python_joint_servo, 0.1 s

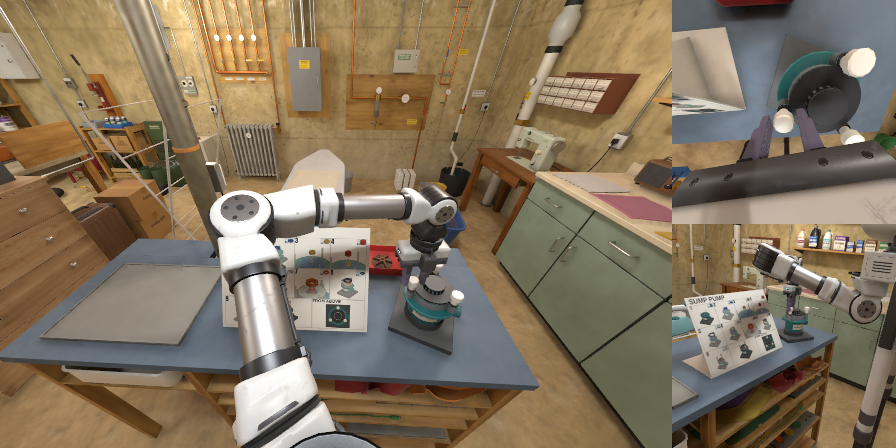R joints -31 109 89 110 71 84 -85, 651 -206 175, 0 -1 -100, 10 -99 1, 35. Torso joints 670. Base. Camera 258 0 629, 82 -1 -57, -1 -100 0
arm.servo_j([-0.534, 1.910, 1.549, 1.925, 1.241, 1.469, -1.481])
arm.gripper.move(0.035)
torso.move(0.670)
base.move(0.000, 0.000, 0.000)

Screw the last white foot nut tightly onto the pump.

arm.servo_j([-0.535, 1.903, 1.543, 1.930, 1.248, 1.474, -2.011])
